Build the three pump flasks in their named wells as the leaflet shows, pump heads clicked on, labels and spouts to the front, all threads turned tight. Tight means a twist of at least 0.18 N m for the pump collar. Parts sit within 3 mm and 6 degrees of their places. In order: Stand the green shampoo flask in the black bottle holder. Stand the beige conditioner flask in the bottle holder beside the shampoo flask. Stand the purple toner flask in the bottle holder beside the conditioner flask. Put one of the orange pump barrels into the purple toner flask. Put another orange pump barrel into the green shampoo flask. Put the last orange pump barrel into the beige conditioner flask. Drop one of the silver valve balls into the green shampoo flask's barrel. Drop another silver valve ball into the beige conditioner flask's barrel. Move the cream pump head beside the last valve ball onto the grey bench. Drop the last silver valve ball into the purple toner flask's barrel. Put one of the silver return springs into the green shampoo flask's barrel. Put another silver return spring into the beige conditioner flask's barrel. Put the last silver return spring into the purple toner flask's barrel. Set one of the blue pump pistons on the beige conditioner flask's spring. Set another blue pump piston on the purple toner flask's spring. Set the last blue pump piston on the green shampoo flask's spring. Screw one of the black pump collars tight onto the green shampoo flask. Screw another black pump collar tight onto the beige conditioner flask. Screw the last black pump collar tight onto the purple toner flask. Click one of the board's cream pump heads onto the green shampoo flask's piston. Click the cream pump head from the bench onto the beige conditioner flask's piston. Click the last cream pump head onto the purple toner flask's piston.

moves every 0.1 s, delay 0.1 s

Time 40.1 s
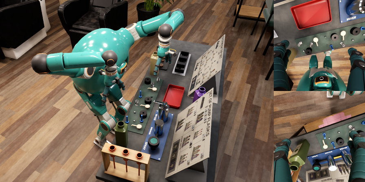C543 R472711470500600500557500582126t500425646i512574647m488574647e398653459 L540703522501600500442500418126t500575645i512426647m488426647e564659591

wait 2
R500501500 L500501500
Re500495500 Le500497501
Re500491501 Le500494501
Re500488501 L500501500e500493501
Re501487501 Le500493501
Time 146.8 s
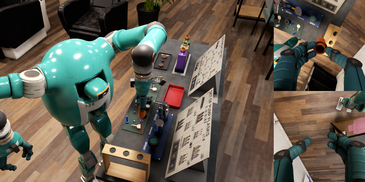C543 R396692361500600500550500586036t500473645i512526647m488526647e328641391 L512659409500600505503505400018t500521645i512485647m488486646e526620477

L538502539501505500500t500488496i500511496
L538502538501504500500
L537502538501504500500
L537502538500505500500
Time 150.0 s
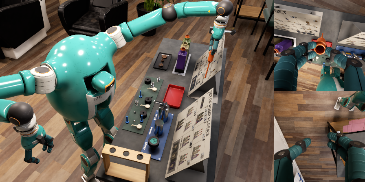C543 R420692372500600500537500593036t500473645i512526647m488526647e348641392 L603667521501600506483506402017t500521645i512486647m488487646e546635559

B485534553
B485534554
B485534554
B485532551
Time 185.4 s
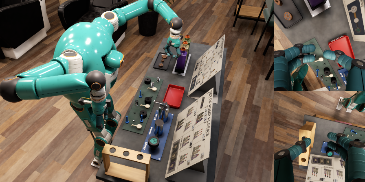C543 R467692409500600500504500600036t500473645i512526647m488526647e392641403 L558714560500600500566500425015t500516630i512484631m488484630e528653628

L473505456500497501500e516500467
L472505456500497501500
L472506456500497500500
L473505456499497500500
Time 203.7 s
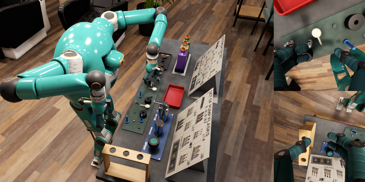C543 R467692409500600500504500600036t500473645i512526647m488526647e392641403 L524740529501600502437502423046t500538638i512474631m488475631e540663596

L480504453499485501500t500492494i500505500m500505500
L481503453499485500500t500494498i500505500m500504500
L481505453500485500500t500495500
L481504452499485500500t500495500
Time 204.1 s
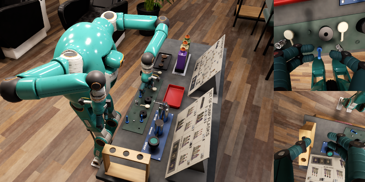C543 R467692409500600500504500600036t500473645i512526647m488526647e392641403 L517742511501600501454502411028t500528629i512482631m488483631e541667579

L481504452499485500500t500493500
L481504453499485500500t500493500i500501500
L480504453499485500500t500494500
L481504455499486499500t500499499i500501499m500501499
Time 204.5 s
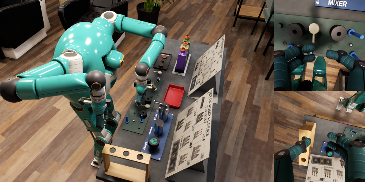C543 R467692409500600500504500600036t500473645i512526647m488526647e392641403 L507744487500600501478501402018t500520630i512484631m488485631e533672552

L483503458499487499500t500498499i500503499m500502499
L486502464499489500500i500500501m500499500
L489502474499492500500t500498500i500499500m500499500
L494502485499495500500
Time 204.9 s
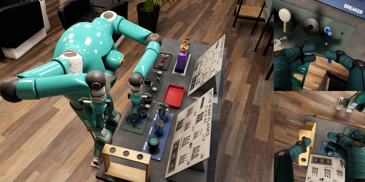C543 R466692409500600500504500600036t500473645i512526647m488526647e392641403 L501745471500600501495501400015t500518629i512486630m488486630e526674539

L498501494i500499500
hold
hold
L500509500
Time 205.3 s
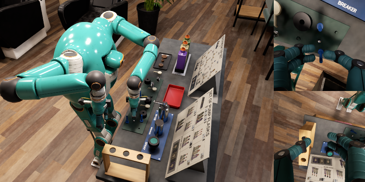C543 R467692409500600500504500600036t500473645i512526647m488526647e392641403 L499745467500600500500500400015t500517629i512484631m488485630e523674536

L501519500
L501527500
L501530501
L500526501
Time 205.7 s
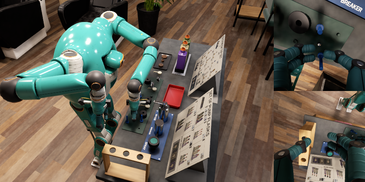C543 R466692409500600500504500600036t500473645i512526647m488526647e392641403 L500753467500600500500500400015t500517629i512484631m488485630e522679536

L500518500
L500509500
L500503500
hold
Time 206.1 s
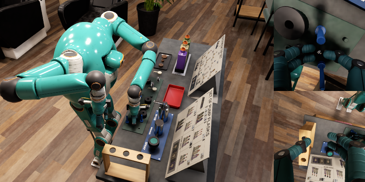C543 R466692409500600500504500600036t500473645i512526647m488526647e392641403 L500761467500600500500500400015t500517629i512484631m488485630e521683536

hold
hold
L500502499
L499504499
L499505499
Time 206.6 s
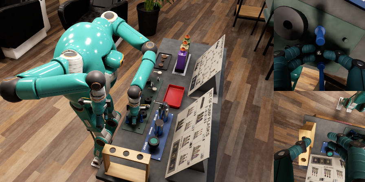C543 R466692409500600500504500600036t500473645i512526647m488526647e392641403 L500762466500600500500500400015t500517629i512484631m488485630e521684535

L500504499
L500503500
hold
L500502500
hold
Lt500500501
hold
Li500500501
Lt500501501m500499501
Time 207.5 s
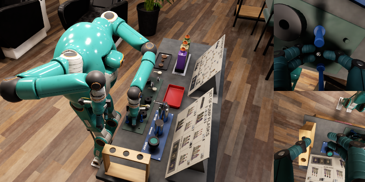C543 R466692409500600500504500600036t500473645i512526647m488526647e392641403 L499763466500600500500500400014t500516629i512484630m488485630e520685535

Lt500497501i500504501m500504501
L499502501t500496500i500505500
L499501501t500496500i500505500m500505500
Lt500496500i500505500m500505500
Li500505500m500505500
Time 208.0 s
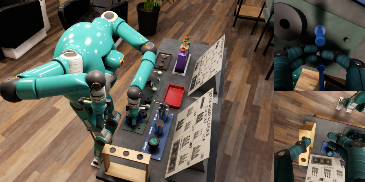C543 R467692409500600500504500600036t500473645i512526647m488526647e392641403 L499763466500600500500500400006t500512629i512489630m488489630e520685535

Lt500497500i500505500m500505500
Lt500502500i500505500m500505500
Lt500500499i500500499m500500499
hold
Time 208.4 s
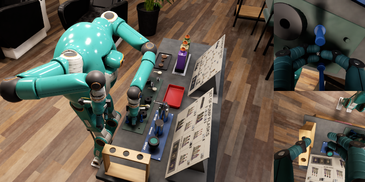C543 R466692409500600500504500600036t500473645i512526647m488526647e392641403 L499763466500600500500500400001t500512629i512494630m488494631e520684535

hold
Lt500498500i500501500m500501500
hold
hold
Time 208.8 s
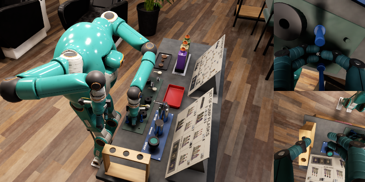C543 R466692409500600500504500600036t500473645i512526647m488526647e392641403 L499763466500600500500500400001t500511629i512493630m488492630e520685535

L500499500
L500497500
L500495500
L500489500
